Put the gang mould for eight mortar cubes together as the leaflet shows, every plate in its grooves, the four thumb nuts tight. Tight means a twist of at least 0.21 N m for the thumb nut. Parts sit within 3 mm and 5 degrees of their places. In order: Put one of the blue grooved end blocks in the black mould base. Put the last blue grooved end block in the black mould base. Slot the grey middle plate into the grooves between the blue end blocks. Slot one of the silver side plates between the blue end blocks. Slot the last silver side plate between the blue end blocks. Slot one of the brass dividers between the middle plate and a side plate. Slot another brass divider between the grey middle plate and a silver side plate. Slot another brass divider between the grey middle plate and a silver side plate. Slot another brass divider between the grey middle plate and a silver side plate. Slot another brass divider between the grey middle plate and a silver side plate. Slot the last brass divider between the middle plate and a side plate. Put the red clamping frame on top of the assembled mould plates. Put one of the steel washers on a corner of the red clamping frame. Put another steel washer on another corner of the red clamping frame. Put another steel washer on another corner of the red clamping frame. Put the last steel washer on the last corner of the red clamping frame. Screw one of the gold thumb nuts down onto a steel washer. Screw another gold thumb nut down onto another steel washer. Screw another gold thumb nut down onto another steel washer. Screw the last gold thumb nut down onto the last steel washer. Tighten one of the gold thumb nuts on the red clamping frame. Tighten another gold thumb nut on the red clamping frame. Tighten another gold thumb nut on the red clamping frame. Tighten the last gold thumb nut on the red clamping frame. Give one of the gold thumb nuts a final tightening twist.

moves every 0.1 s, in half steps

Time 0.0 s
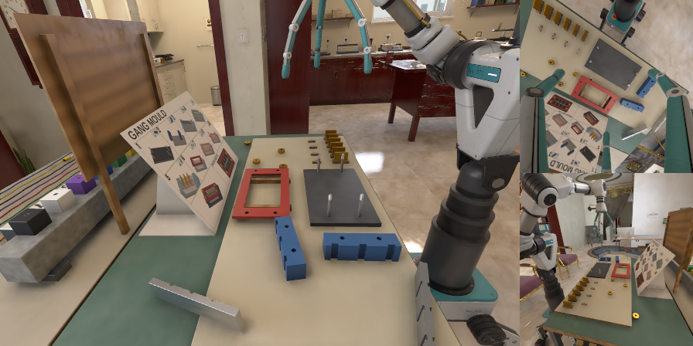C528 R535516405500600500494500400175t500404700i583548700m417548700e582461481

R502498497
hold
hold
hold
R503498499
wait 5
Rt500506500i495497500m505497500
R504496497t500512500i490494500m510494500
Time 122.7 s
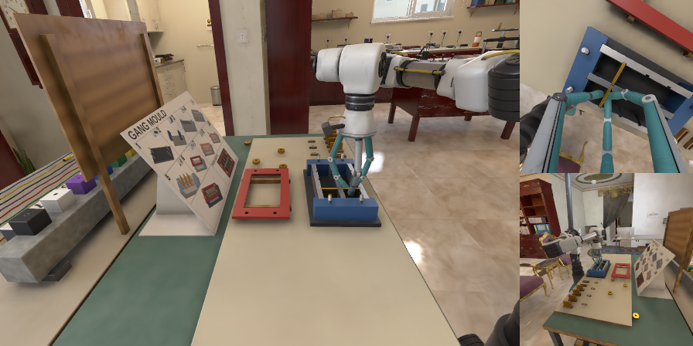C528 R552586389500600496514504599007t500488699i506506697m494506698e597527466

R502466497i511504503m492502501
R504452509i512504502m492502501
R507450532i511503502
R512458564i501500500
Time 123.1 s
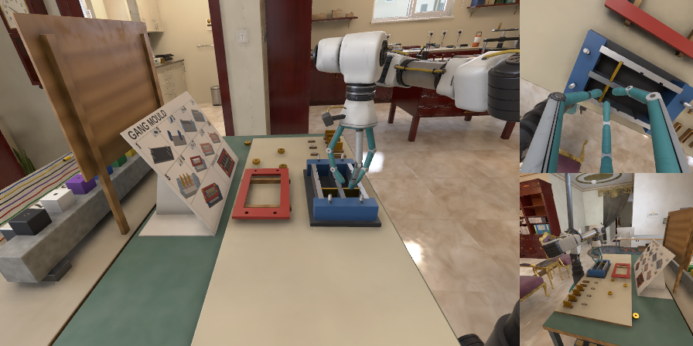C528 R552580390500600496514504599023t500484700i519510700m486509699e598526466

R518468595500498500500i496498500
R521480617502498501500
R524486628i497499500e658448508
R524492633503498499500e647456500
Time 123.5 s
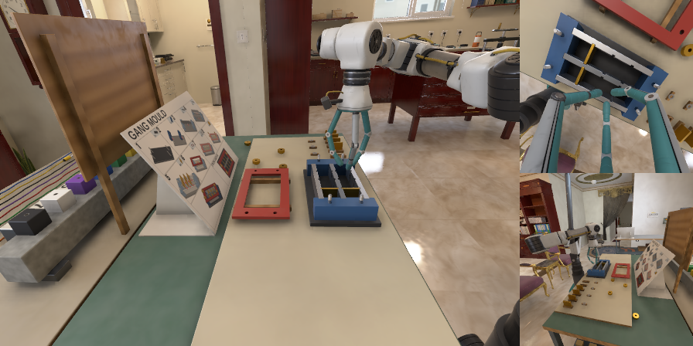C528 R555576408499600497513503599021t500484700i515508700m486509699e621518470

R525496635503498499500m500499500e636464491
R524498637503496499500e618472486
R524498637e604478482
R525498635e586484482
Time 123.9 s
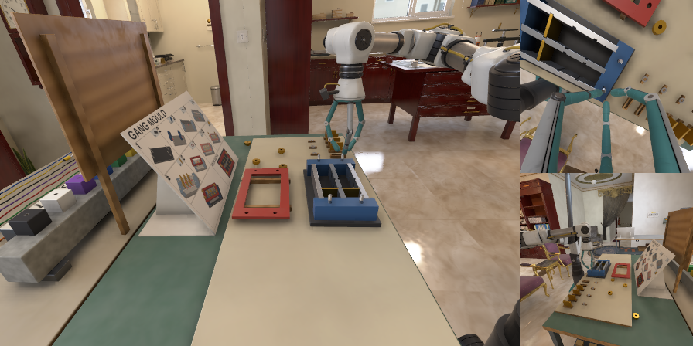C528 R559576432500600497511503599020t500484700i514508700m486508699e641512467

R525498635504498500500e574486482
R523502635e562490484
R524506633504498500500e545494486
R521514622
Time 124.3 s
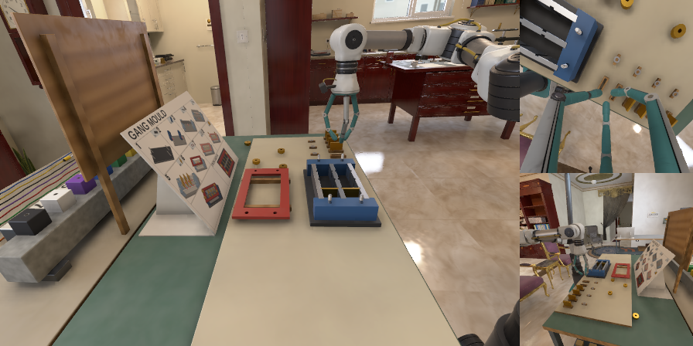C528 R563577455500600498510502599020t500484700i514508700m486508699e652510464

R519522605503498499500
R516528578
R510532552503498502500
R508528527
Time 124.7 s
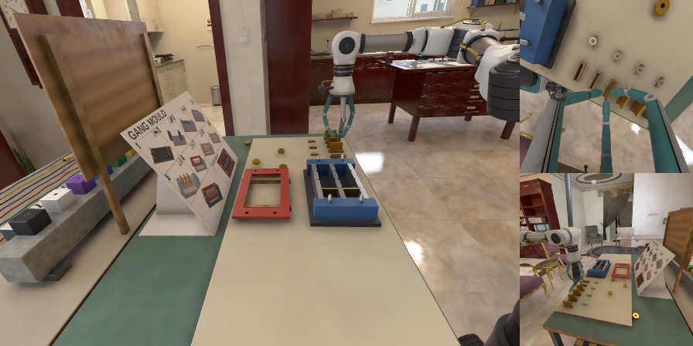C528 R566581469500600499509501600020t500484700i514508700m486508699e655510463

R503516511
hold
R501500498
hold
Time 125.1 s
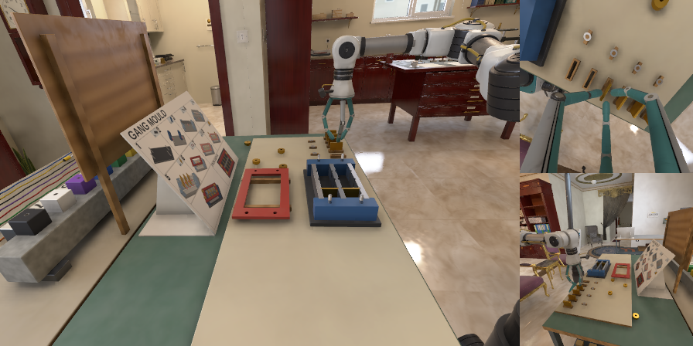C528 R566584472500600500509500600020t500484700i514508700m486508699e656510463

hold
hold
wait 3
R497510496
R496522495501500498500
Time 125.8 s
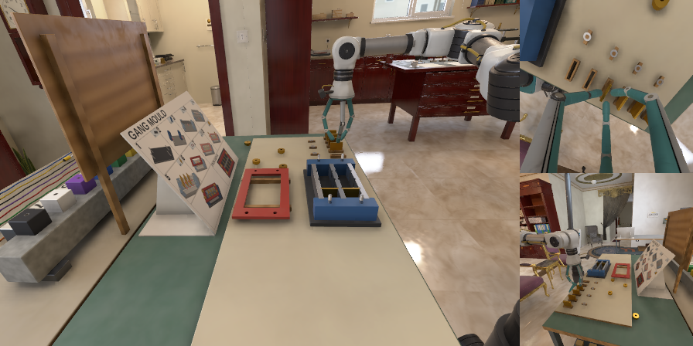C528 R566584472499600500509500600020t500484700i514508700m486508699e656510463

R496532495
R499530497e490512506
R501520498
hold
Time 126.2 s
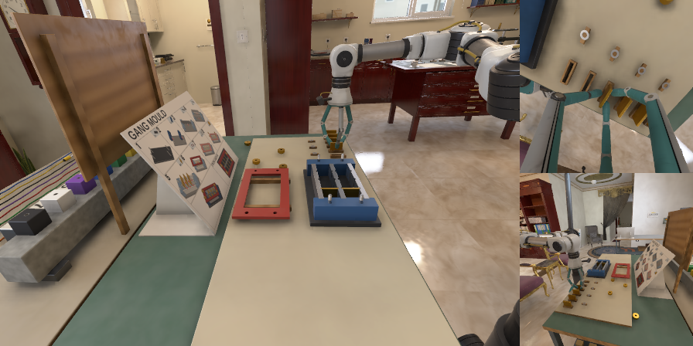C528 R565590472500600500509500600020t500484700i514508700m486508699e654511464

hold
hold
hold
R503500499t500505500i495497500m504498500
R503502499499500502500
